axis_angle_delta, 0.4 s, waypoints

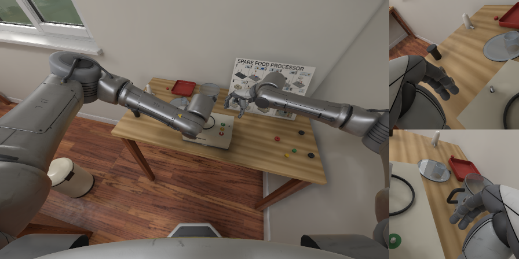R 678 -197 144, -7 11 -99, 82 57 0, 72, tips 11 7 134, 25 94 136, 7 95 135, -11 43 71. L 589 42 145, 11 -8 -99, -59 -81 0, 71, tips 12 -7 134, 26 -94 136, 7 -95 135, -11 -43 71. Base. Head 0 52. Camera 133 -2 685, 62 0 -79, 0 -100 0

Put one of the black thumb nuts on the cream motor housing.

right position: 0.0 0.3 0.0; gripper: 7.2; thumb: 0.0 0.0 0.0; index: 0.0 0.0 0.0; middle: 0.0 0.0 0.0; ring: 0.0 0.0 -0.1
left position: 3.9 4.8 7.8; rotation: 0.18 0.17 -0.97 25.2; gripper: 7.1; thumb: 0.0 0.0 0.0; index: 0.0 0.1 0.0; middle: 0.0 0.0 0.0; ring: 0.0 -0.1 0.0
base: 0.0 0.0 0.0
